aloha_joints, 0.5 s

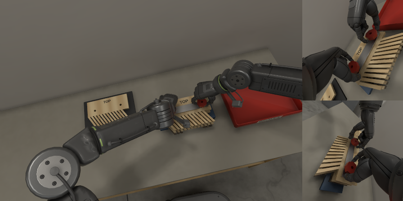R joints 106 34 -115 91 123 -42 -34, 541 -63 121, 0 -2 -100, 25 97 -2, 25, tips 14 15 104, 13 66 105, 5 37 56, -8 35 50, -18 34 46. L joints 116 29 -125 108 70 -42 66, 535 55 120, -2 1 -100, -91 42 2, 25, tips 12 -13 105, 13 -66 105, 6 -37 56, -8 -34 50, -18 -34 45. Torso joints 673. Base. Camera 253 107 814, 44 3 -90, -17 -98 -11
[2.030, 0.514, -2.185, 1.893, 1.220, -0.738, 1.153, 0.32, 0.012, -0.013, 0.105, 0.013, -0.066, 0.105, 0.006, -0.037, 0.056, -0.008, -0.034, 0.050, -0.018, -0.034, 0.045, 1.847, 0.598, -2.008, 1.592, 2.148, -0.739, -0.601, 0.31, 0.014, 0.015, 0.104, 0.013, 0.066, 0.105, 0.005, 0.037, 0.056, -0.008, 0.035, 0.050, -0.018, 0.034, 0.046, 0.673, 0.000, 0.000, 0.000]

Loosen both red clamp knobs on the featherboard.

[1.778, 0.637, -1.900, 1.645, 1.986, -0.746, -0.432, 0.34, 0.012, -0.012, 0.105, 0.013, -0.066, 0.105, 0.006, -0.037, 0.062, -0.008, -0.033, 0.054, -0.018, -0.034, 0.048, 2.255, 0.346, -2.520, 1.877, 1.334, -0.372, 1.170, 0.32, 0.013, 0.013, 0.104, 0.013, 0.066, 0.105, 0.005, 0.036, 0.061, -0.008, 0.035, 0.054, -0.017, 0.033, 0.048, 0.673, 0.000, 0.000, 0.000]
